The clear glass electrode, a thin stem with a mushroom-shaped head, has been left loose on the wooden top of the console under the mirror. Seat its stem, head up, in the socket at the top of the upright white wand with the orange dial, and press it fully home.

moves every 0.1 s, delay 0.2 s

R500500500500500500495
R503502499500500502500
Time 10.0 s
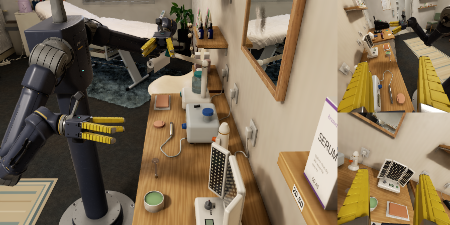C530 R461613426600508494497465406110e345670447 L485599561480529406402503521110e472631683

R507506498501500504490
R514511497502501507500
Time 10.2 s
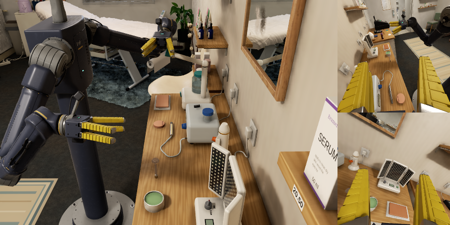C530 R461613426599508494497465406110e345670447 L485599561480529406402503521110e472631683

R521517497503501512490
R526523499504501516500
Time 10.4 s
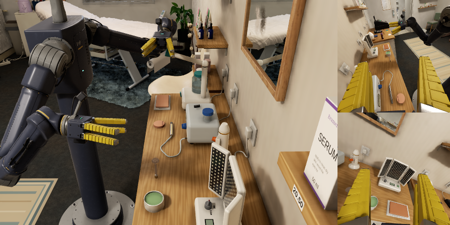C530 R464615425599514494499466406100e347668443 L485599561480529406402503521110e472631683

R529528501505501518495
R527530508505502519500
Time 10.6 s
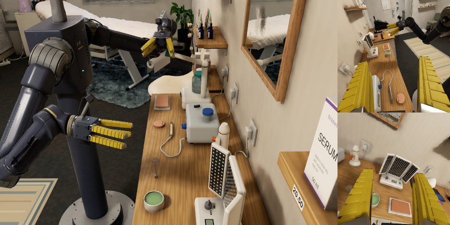C530 R469619425597522494501468405095e348666440 L485599561480529406402503521110e472631683

R523532516505502519495
R515530525505501519500
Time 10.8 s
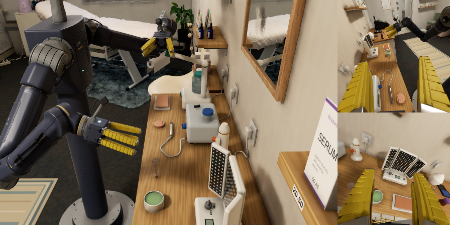C530 R475625426593535494505471404091e352661433 L485599561480529406402503521110e472631683

R506526532505501519494
R499522536505501519500
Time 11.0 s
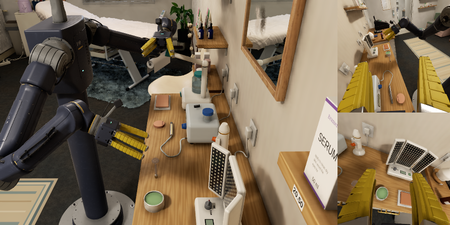C530 R480633432586551494508477403086e359651423 L485599561480529406402503521110e472631683

R495520538505501520495
R494521537505501520500
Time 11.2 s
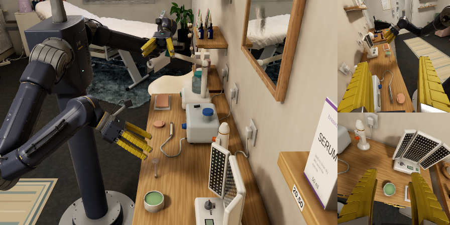C530 R480637437580560495509480402080e361648420 L485599561480529406402503521110e472631683

R495524536506501519494
R498527531506501518500
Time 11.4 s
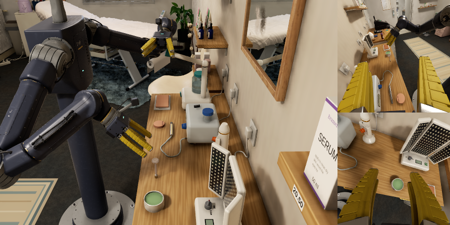C530 R479642445570571496510485402076e366640414 L485599561480529406402503521110e472631683

R501529524505500518500e537478490
R503529519504500516494
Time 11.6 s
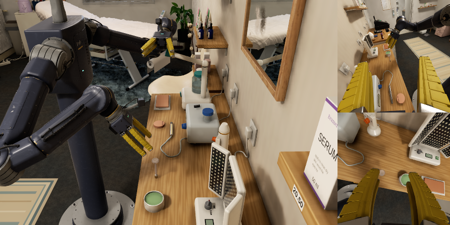C530 R478647453560580498511490401070e373632409 L485599561480529406402503521110e472631683

R505527513504500514500
R506522508504500511495
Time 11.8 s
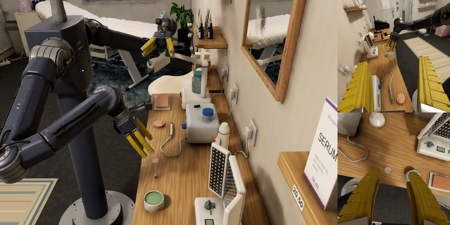C530 R478654458549587500511494401068e381626407 L485599561480529406402503521110e472631683

R505516504503500508500
R503510502501500505500
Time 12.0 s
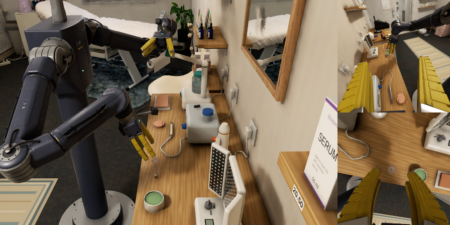C530 R479660460539592503511498401061e390627407 L485599561480529406402503521110e472631683

hold
hold
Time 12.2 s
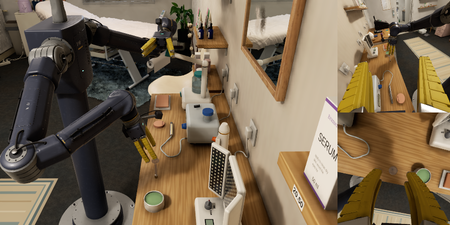C530 R480662460535593503511500401061e392627408 L485599561480529406402503521110e472631683

hold
R502507500501500500495
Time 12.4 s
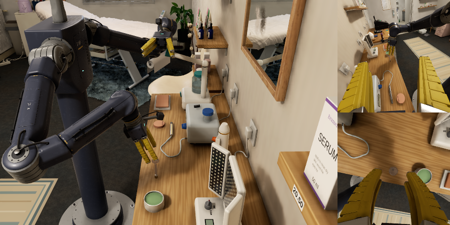C530 R480663461535594503511500401061e393628408 L485599561480529406402503521110e472631683

R505514500501500500489
R508520501
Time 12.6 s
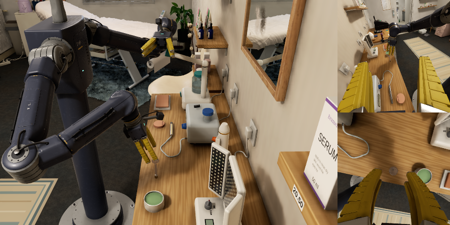C530 R480663461535594504511500401061e393628408 L485599561480529406402503521110e472631683

R509521501500500499484
R507518501
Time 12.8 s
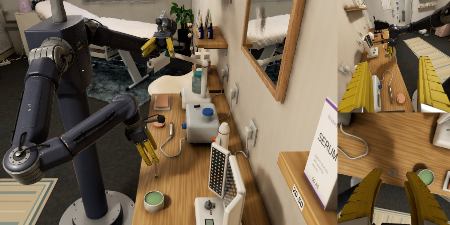C530 R482668461534594504511501401051e393631409 L485599561480529406402503521110e472631683

R504512501
R502506501
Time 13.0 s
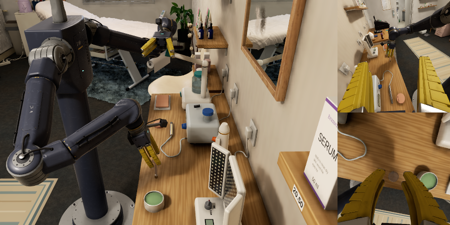C530 R483672461535594505511501401045e393633410 L485599561480529406402503521110e472631683

R501502500
hold
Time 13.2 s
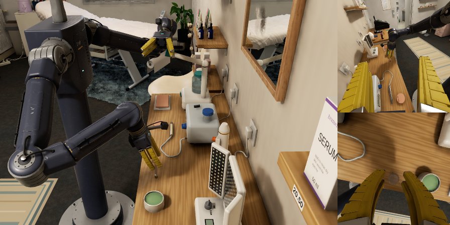C530 R484674461535594504511501401045e393635411 L485599561480529406402503521110e472631683

R500500500500500500460
R500500500500500500460
R500500500500500500460
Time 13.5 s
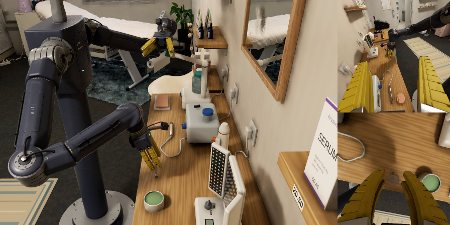C530 R484674461535594504511501401045e393635411 L485599561480529406402503521110e472631683

hold
hold
R500499500500500500465
